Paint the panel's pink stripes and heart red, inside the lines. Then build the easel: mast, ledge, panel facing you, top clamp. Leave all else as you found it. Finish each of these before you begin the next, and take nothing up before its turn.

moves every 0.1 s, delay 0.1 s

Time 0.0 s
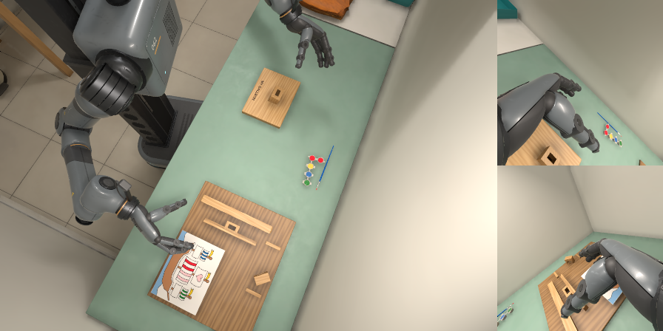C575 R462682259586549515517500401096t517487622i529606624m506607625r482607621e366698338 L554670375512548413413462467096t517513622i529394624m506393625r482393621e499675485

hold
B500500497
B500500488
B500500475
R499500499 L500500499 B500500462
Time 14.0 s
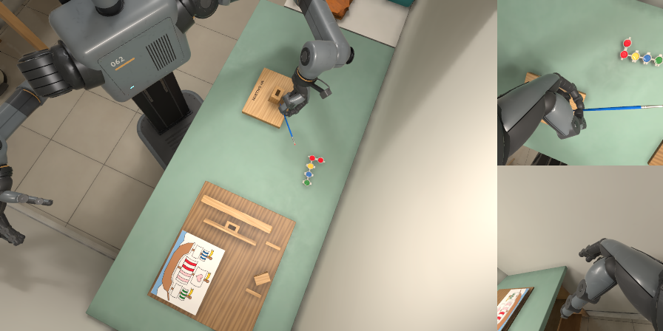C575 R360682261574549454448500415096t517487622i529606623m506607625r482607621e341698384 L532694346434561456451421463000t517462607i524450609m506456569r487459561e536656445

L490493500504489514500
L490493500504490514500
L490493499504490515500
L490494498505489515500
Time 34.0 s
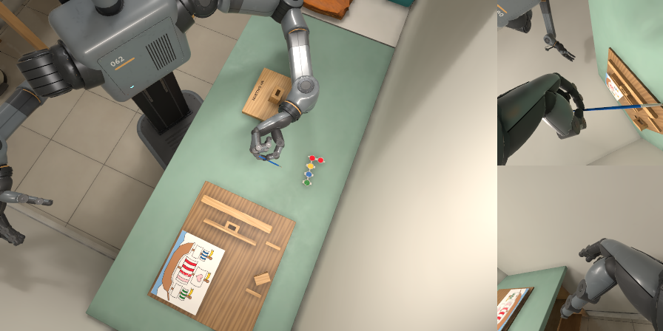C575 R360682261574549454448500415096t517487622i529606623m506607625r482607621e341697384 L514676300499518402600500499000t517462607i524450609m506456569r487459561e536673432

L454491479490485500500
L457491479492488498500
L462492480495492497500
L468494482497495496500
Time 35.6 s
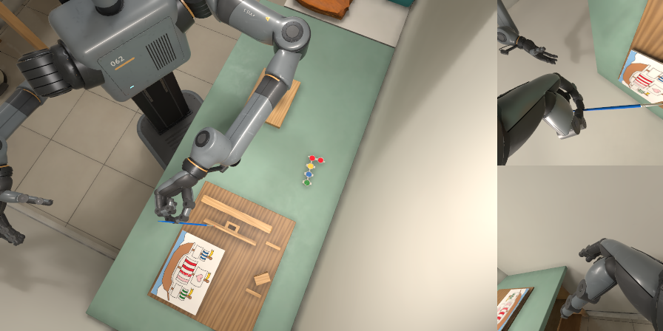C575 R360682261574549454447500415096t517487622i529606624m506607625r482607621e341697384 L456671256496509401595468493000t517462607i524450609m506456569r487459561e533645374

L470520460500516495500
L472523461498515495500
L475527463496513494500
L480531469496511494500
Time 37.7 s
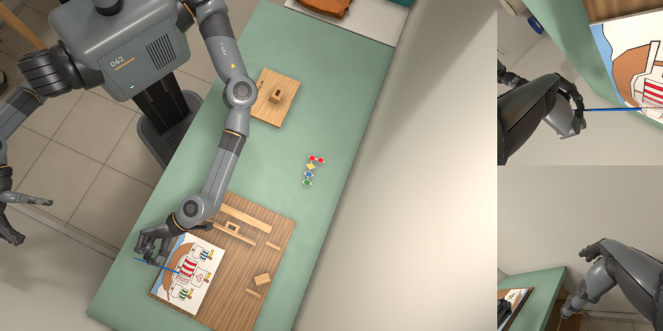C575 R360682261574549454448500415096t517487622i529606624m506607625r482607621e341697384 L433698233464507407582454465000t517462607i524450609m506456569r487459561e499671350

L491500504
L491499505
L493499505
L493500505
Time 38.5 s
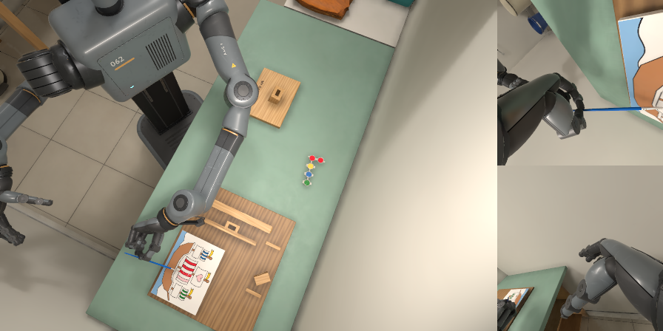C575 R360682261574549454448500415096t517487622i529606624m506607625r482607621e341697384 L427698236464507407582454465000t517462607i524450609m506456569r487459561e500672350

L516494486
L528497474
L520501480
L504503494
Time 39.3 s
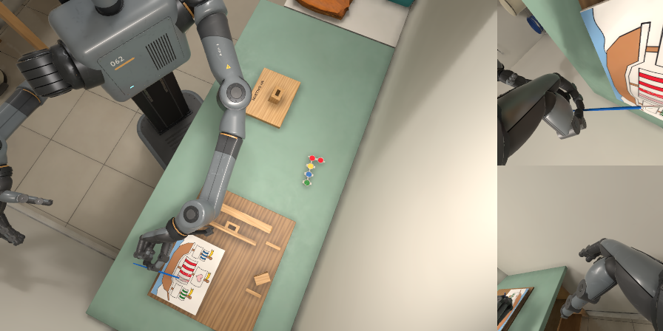C575 R360682261574549454448500415096t517487622i529606624m506607625r482607621e341697384 L434698229464507407582454465000t517462607i524450609m506456569r487459561e495671348

L490500503
L491500504
L492500504
L492500504
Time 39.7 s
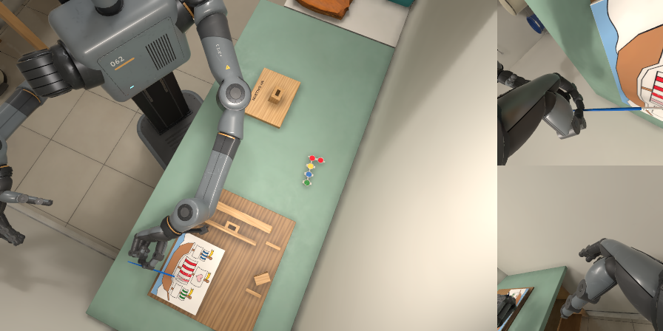C575 R360682261574549454448500415096t517487622i529606623m506607625r482607621e341697384 L430698230464507407582454465000t517462607i524450609m506456569r487459561e495671348

L492500505
L492500506
L495500505
L497499503
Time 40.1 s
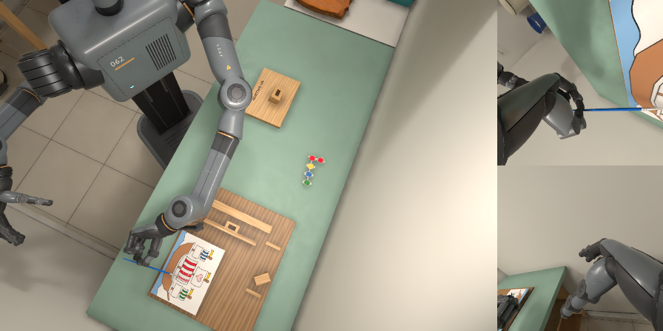C575 R360682261574549454448500415096t517487622i529606623m506607625r482607621e341697384 L426698232464507407582454465000t517462607i524450609m506456569r487459561e495671348

L499495501
L500492500
L500494500
hold
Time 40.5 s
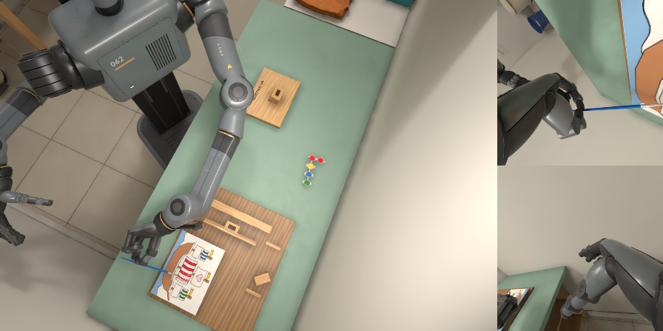C575 R360682261574549454448500415096t517487622i529606623m506607625r482607621e341697384 L426696233464507407582454465000t517462607i524450609m506456569r487459561e497670348

hold
hold
L509499496
L519498492
L524499491
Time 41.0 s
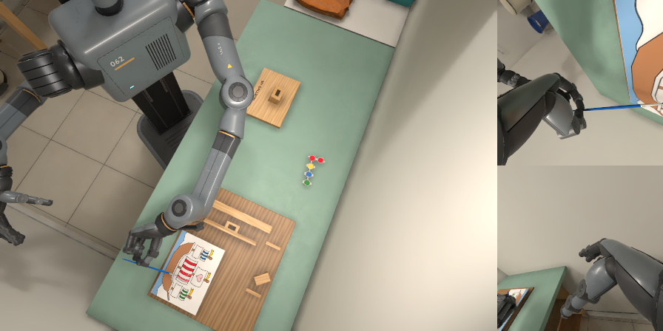C575 R360682261574549454448500415096t517487622i529606623m506607625r482607621e341697384 L428696232464507407582454465000t517462607i524450609m506456569r487459561e497670348

L521501492
L511502495
L500503499
L496504501
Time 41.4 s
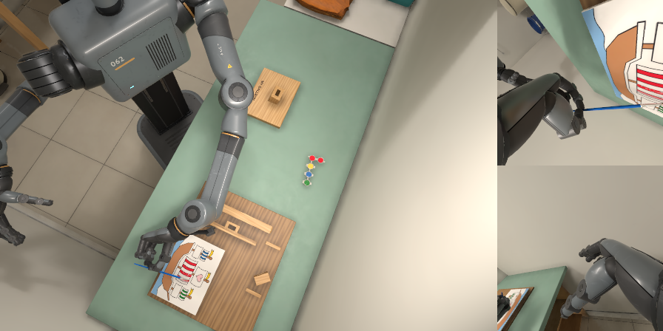C575 R360682261574549454448500415096t517487622i529606623m506607625r482607621e341697384 L435696229464507407582454465000t517462607i524450609m506456569r487459561e496670348

L495505502
L494504502
L492502502
L491501503
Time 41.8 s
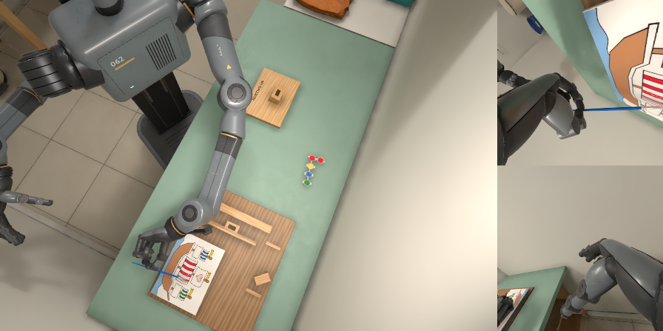C575 R360682261574549454448500415096t517487622i529606624m506607625r482607621e341697384 L433698230464507407582454465000t517462607i524450609m506456569r487459561e495671348

L491500504
L492500504
L492500504
L492500505
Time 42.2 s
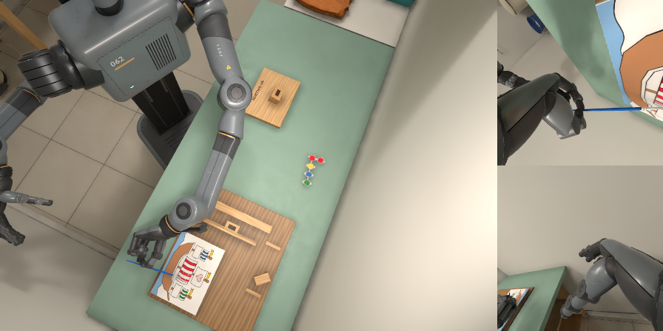C575 R360682261574549454448500415096t517487622i529606624m506607625r482607621e341697384 L429698231464507407582454465000t517462607i524450609m506456569r487459561e495671348

L493500506
L495499504
L497498503
L498495502
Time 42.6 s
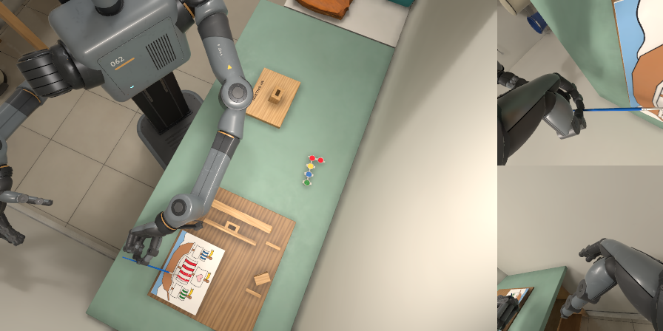C575 R360682261574549454448500415096t517487622i529606624m506607625r482607621e341697384 L426698233464507407582454465000t517462607i524450609m506456569r487459561e496671349

L499490501
L503480502
L509472507502500500500e521477501
L523475517506500501500
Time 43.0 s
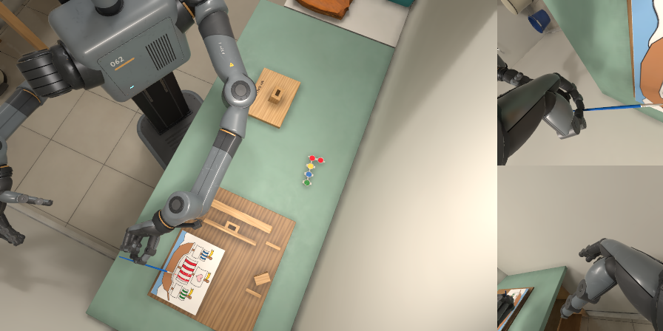C575 R360682261574549454448500415096t517487622i529606623m506607625r482607621e341697384 L427692234465507407582454465000t517462607i524450609m506456569r487459561e499669349

L537484527509500501500
L544490533510500501500
L546492534511500502500
L546493533511501502500
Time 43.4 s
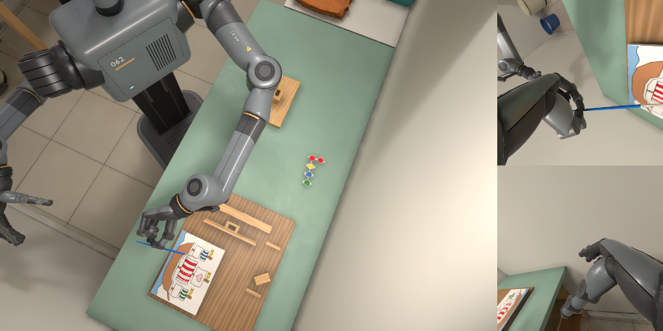C575 R360682261574549454448500415096t517487622i529606624m506607625r482607621e341698384 L442685246465519408583461460000t517462607i524450609m506456569r487459561e516658356

L544494531510501501500
L539495527508500501500
L533496523507500502500
L529498520506500502500
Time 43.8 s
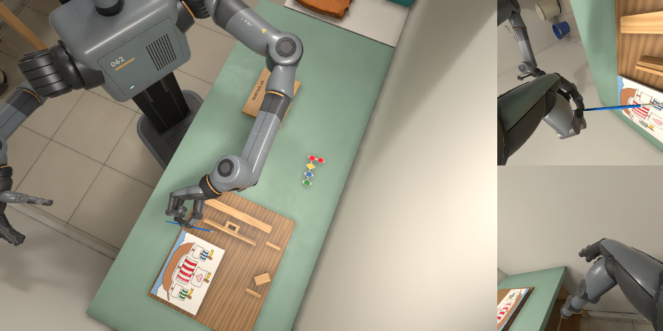C575 R360682261574549454448500415096t517487622i529606623m506607625r482607621e341698384 L460683259465530411584468456000t517462607i524450609m506456569r487459561e529652368

L528499518505500501500
L533498522505500501500
L541498527505500502500
L546498530505499503500e516493534
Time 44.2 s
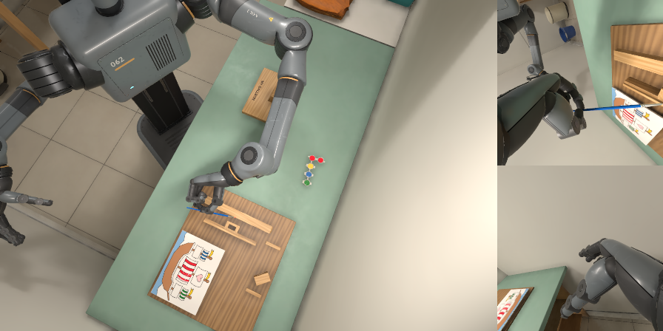C575 R360682261574549454448500415096t517487622i529606624m506607625r482607621e341698384 L474682269464537414585474454000t517462607i524450609m506456569r487459561e536650378

L546499530506499503500
L542499527505499503500
L538500524504499502500
L530500519503499502500
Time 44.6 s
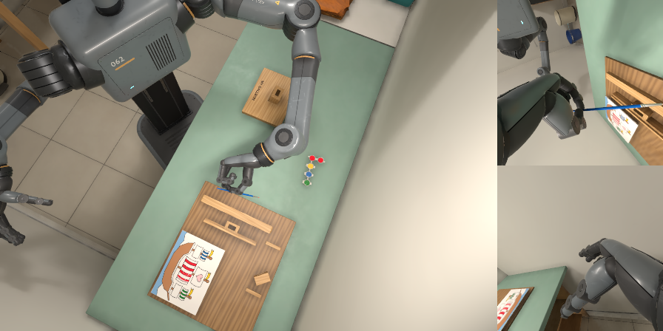C575 R360682261574549454448500415096t517487622i529606623m506607625r482607621e341698384 L493682282464541416587481454000t517462607i524450609m506456569r487459561e541648393

L526500517502499502500
L531500520502499502500
L539499525502499503500
L545499529502498504500
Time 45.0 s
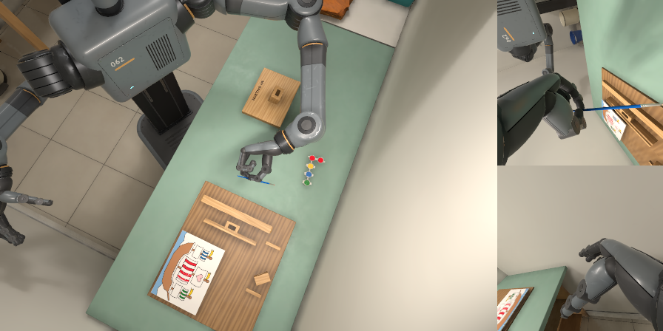C575 R360682261574549454448500415096t517487622i529606623m506607625r482607621e341698384 L506682291464543417588486455000t517462607i524450609m506456569r487459561e543647403

L546499530502497504500
L546499530502497504500e501493524
L546499529501497504500
L541502527501498504500
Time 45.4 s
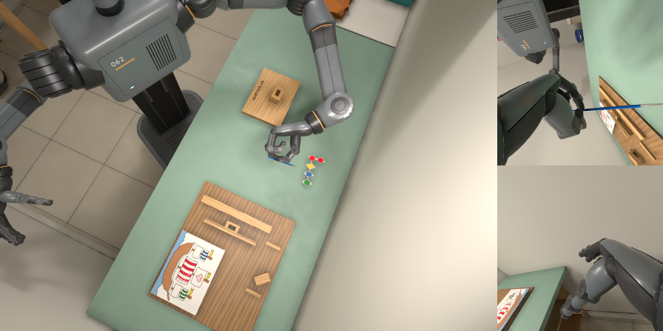C575 R360682261574549454448500415096t517487622i529606624m506607625r482607621e341698384 L526681304465543417591493458000t517462607i524450609m506456569r487459561e544646414

L534507523501498504500
L520513513
L507517504
L501512500
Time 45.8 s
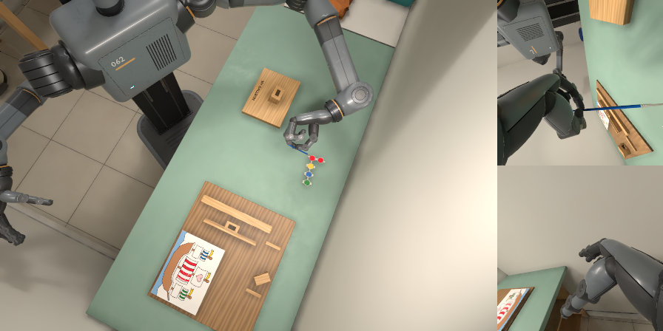C575 R360682261574549454448500415096t517487622i529606624m506607625r482607621e341698384 L539685313465542416592497460000t517462607i524450609m506456569r487459561e543647419

hold
hold
hold
L500501499
L502504498
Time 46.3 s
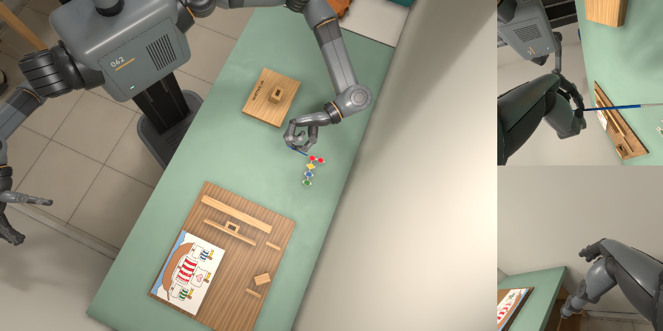C575 R360682261574549454448500415096t517487622i529606624m506607625r482607621e341698384 L539687312465542416592497460000t517462607i524450609m506456569r487459561e543648419

L505508499
L507511501
L507512502
L507510501
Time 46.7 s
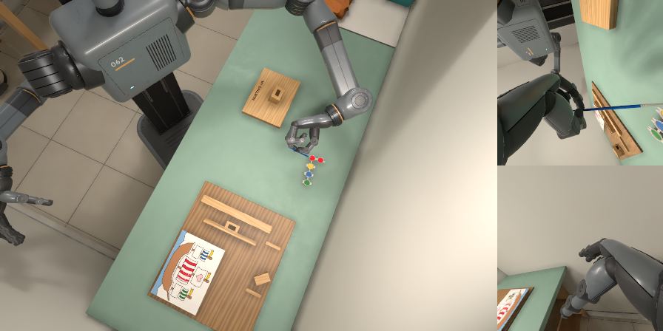C575 R360682261574549454448500415096t517487622i529606623m506607625r482607621e341698384 L541691312465542416592497460000t517462607i524450609m506456569r487459561e543650418

L504506500
L501502500
L497496500
L494489500
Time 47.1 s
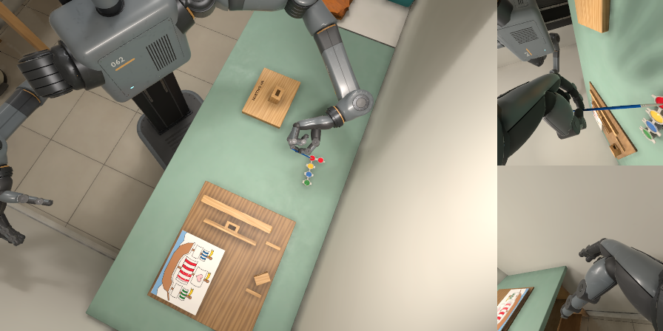C575 R360682261574549454448500415096t517487622i529606623m506607625r482607621e341698384 L542693312465542416592497460000t517462607i524450609m506456569r487459561e543651417

L492480499
L490474497
L480478486499500499500
L470488475498501498500e502496488
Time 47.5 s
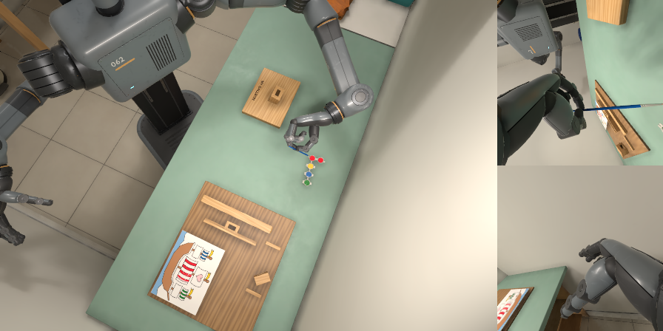C575 R360682261574549454448500415096t517487622i529606623m506607625r482607621e341698384 L538685311466542416592496461000t517462607i524450609m506456569r487459561e543648419

L462497467496502498500e501501481
L458501463496502497500
L458502463496501497500
L457503464496501497500
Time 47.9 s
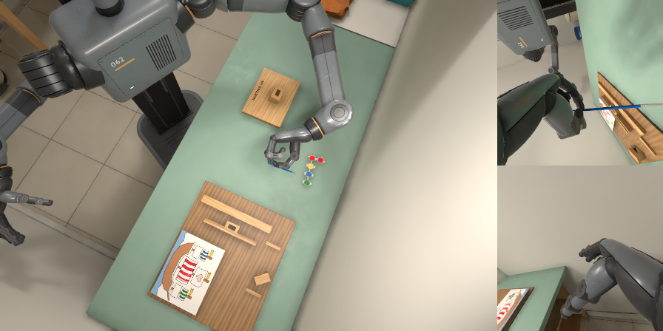C575 R360682261574549454448500415096t517487622i529606624m506607625r482607621e341698384 L521683296465539415590491458000t517462607i524450609m506456569r487459561e544648411

L459502466496501496500
L463501469496502497500
L470501475497501497500
L476501480497500498500
